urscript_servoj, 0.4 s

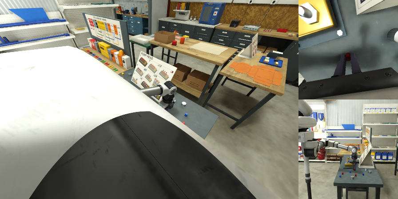R joints -93 94 100 106 90 78 77, 610 317 26, 1 1 -100, 100 0 1, 16. Torso joints 669. Base. Head 48 46. Camera 224 60 612, 47 52 -72, 75 -67 0
servoj([-1.6241, 1.6404, 1.7505, 1.8577, 1.5628, 1.3696, 1.3385])
rq_move(219)
set_torso([0.669])
set_base([0.000, 0.000, 0.0000])
set_head([0.8423, 0.7967])

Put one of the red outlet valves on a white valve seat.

servoj([-1.6387, 1.6882, 1.6921, 1.8499, 1.4986, 1.4126, 1.3667])
rq_move(232)
set_base([0.000, 0.000, 0.0001])
